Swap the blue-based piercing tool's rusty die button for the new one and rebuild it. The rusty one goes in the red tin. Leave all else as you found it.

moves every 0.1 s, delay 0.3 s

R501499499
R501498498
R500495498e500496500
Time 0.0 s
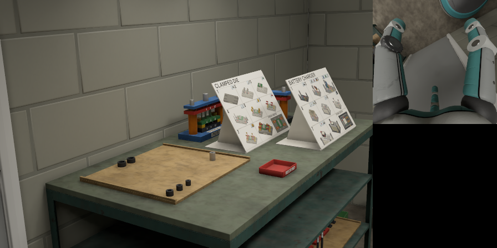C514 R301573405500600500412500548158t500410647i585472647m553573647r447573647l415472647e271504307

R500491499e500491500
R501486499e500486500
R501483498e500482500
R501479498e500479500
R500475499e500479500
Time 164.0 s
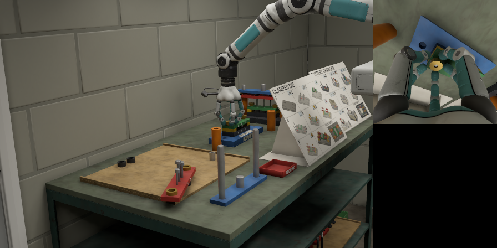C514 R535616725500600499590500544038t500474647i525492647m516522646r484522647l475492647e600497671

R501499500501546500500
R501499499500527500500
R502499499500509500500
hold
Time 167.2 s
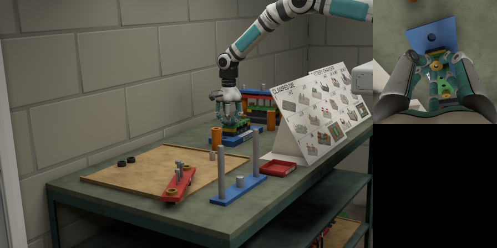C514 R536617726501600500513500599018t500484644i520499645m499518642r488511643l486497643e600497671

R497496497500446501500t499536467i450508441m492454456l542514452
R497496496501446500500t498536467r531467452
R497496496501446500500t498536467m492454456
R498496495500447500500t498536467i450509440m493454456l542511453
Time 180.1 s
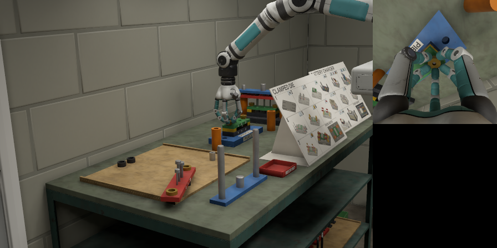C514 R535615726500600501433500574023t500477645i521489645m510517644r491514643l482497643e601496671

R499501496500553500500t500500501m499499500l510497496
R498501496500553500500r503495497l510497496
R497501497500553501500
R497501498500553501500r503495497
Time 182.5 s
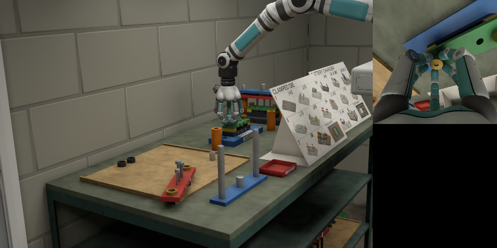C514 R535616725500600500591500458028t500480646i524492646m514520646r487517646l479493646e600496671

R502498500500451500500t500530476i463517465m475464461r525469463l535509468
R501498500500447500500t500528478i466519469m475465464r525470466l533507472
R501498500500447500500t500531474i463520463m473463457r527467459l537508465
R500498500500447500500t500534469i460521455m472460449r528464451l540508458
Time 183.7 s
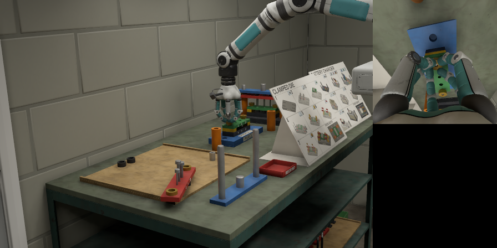C514 R535615725501600499505501600017t500491640i516502642m497522642r482500641l489490642e600496670

R500499504501447501500t500525478i464501461m496457459r535481459l535524455
R499499505501446501500t500524479i464501462m497457461r535481461l535524457
R498499505501447502500
R496499504501448502500i465501463m497458462r535482462l534524458
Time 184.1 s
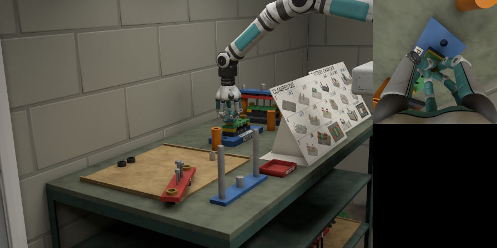C514 R536615724501600499431502573019t500492639i511507640m488521639r481496639l491489642e600497670

R495499504501449502500
R494499503501449502500
R493499502501449502500
R493499501501449502500
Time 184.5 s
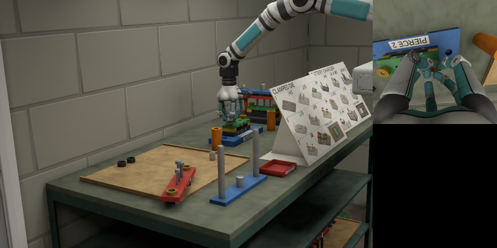C514 R537615724502600499400502502019t500492639i511507640m488521639r481496639l491489642e601496670

R492499499500449502500
R492499498500449502500t500524480i465501464m497458463r534482463l534524459
R492499496499448502500
R492499495499448502500
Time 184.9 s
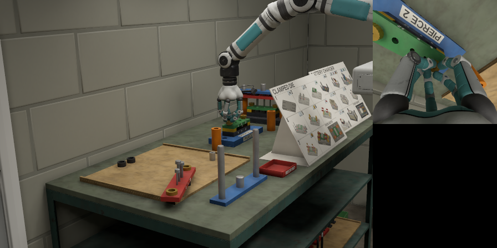C514 R538615726502600501426502432019t500492639i512507640m488521639r482496639l491489642e601496671

R493499493499449502500
R494499492499449501500t500523481i465501465m497458464r534482464l533524460
R495499491499450501500
R496499490499466501500i466500466m497459465r534483465l533523461
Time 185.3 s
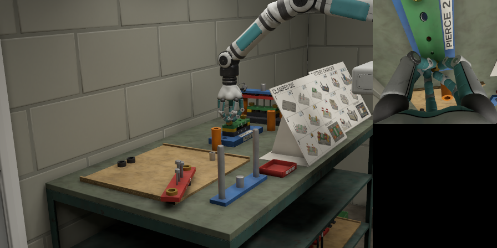C514 R537615727501600501495501400018t500492639i512507640m488521639r482496639l491489642e601496671

hold
R498500489498498500500t500522482m498459466r534483466l532523462
Ri466500467
R501498498500500500500r533483466
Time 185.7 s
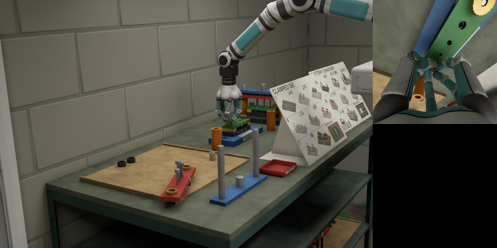C514 R536615728500600502557502418018t500492639i512507640m488521639r482496639l491489642e601495671

Rl532523463
hold
hold
R501499499500500500500 B500500500
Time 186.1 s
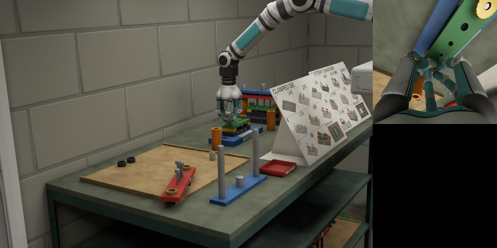C514 R536615728500600502560502420018t500492639i512507640m488521639r482496639l491489642e601495671

hold
Rr532483466l533523463
Rl534523463
hold
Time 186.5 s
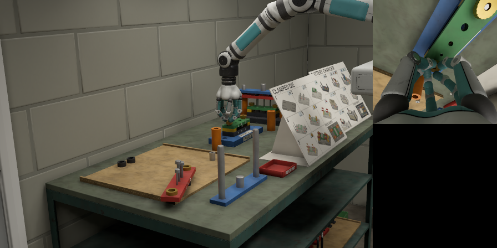C514 R536615728500600502560502420019t500492639i512507640m488521639r482496639l491489642e601496671

R501499500500500500500i467500467r531483466l535523462
Rr530483466l536523462
Rt500521481r529483466
Rl537523462
R501499498500501500500t500520482i468501469m497461468r526483468l537521464
R500499493498503500500t500510491i477499482m502468481r520491481l528516479
R499500490497505500500t500492501i498493499m514486498r506508499l508507496
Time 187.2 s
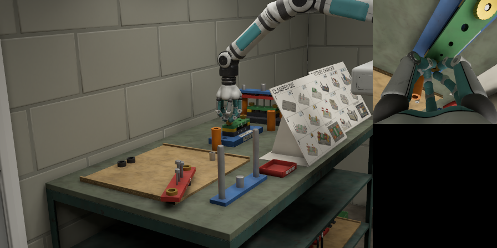C514 R536615728499600502560502420019t500492639i512507640m488521639r482496639l491489642e601496671

R499500490498506500500t500482506i513488506m524500507r495522508l493502503
R499500492499507500500t500483506i515488507m526504508r492523510l492503503
R500502496499511500500i513491506m523506507r492517508
R501503499499519500500i511491505m514504503r498511504l493503501
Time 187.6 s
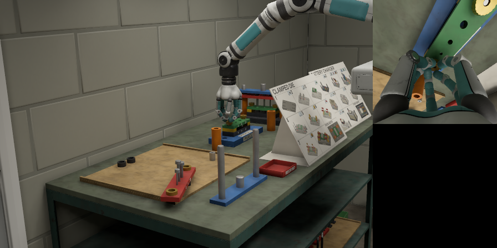C514 R536615727500600501556501417015t500488639i514502641m492519640r486500637l490486644e601496671

R501500500500533500500t500499501i505494502m503500500r503505501l494502500
R502498500500545500500i499500499m498499499r503502500
R502498499500550501500i496502498r502501500
R501499500500551501500i496503499m498499500r502500500l498500501
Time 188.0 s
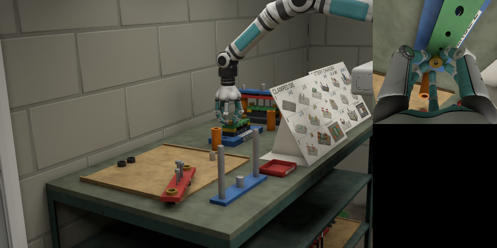C514 R535615725500600500535500406041t500473645i529490648m519523647r479520647l481491647e600496670

R501499500500551500500t500500501m499499500r502500500
R501499500500551500500l498500500
R501499500500551500500r501500500
R501499500500551500500r501500500
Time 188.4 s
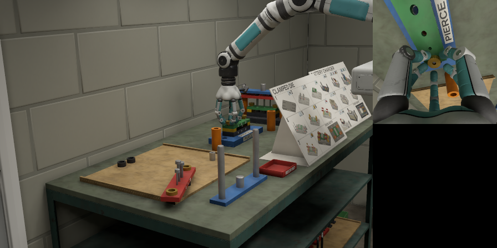C514 R535615725499600501462500407039t500473646i526491647m516522647r482522647l478492647e601495670

R501499500500550500500l499500500
R502499500500550500500
R502499499500552500500r501500500l499500500
R501499500500553500500l499500500
